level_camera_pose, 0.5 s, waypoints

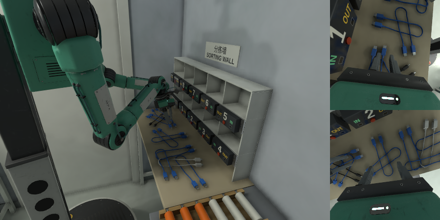R 15 456 896, 26 97 3, 12 0 -99, 70. L 29 541 1067, 18 82 -54, -95 0 -32, 26. Base. Camera 605, 0 42 91, 100 -1 0
R504614474526597503512500401070 L507635517518582446405500468026 B500500500

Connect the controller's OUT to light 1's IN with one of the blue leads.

R504614474522598502509500400070 L507639517517582445405500469026
